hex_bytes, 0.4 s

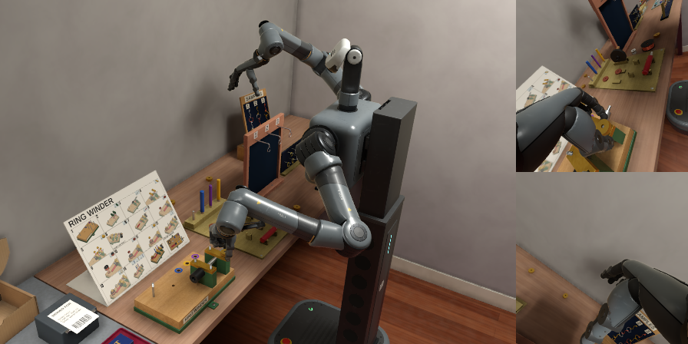R -30 637 1882, 0 100 0, -86 0 52, 96, tips 17 -13 122, 29 106 123, 6 107 125, -18 107 121. L -65 945 1258, 0 100 2, 36 2 -93, 17, tips 17 -22 124, 26 -69 125, 6 -44 75, -13 -40 67. Base. Camera 1069, 2 47 88, 100 -4 0

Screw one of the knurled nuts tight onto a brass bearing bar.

8008008008008008000008008008008008008008008008008008008007C37D77FE800800800D27800800800800800800800800800800800800800800800
